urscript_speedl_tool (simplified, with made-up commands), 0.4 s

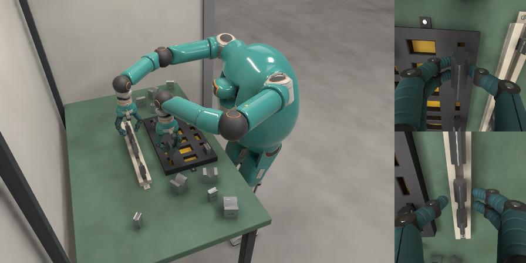R -309 825 1051, -1 100 0, -93 -1 -37, 36, tips 0 -27 145, 12 26 147, -12 26 147. L -122 822 925, 2 100 0, -93 2 -37, 17, tips 0 17 144, 12 -18 146, -12 -18 146. Base. Camera 926, 0 62 78, 100 1 0

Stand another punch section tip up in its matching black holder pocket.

right: speedl(in_tool([-0.001, 0.003, 0.078, 0.02, 0.01, 0.00]), a=5)
right: rq_move(199)
right: set_thumb([0.000, 0.005, -0.003])
right: set_index([0.000, -0.004, -0.001])
right: set_middle([0.000, -0.005, 0.001])
left: speedl(in_tool([0.000, 0.005, 0.066, 0.03, 0.01, 0.00]), a=5)
left: rq_move(249)
left: set_thumb([0.000, 0.000, 0.000])
left: set_index([0.000, 0.000, 0.000])
left: set_middle([0.000, 0.000, 0.000])
set_base([0.000, 0.000, 0.000])
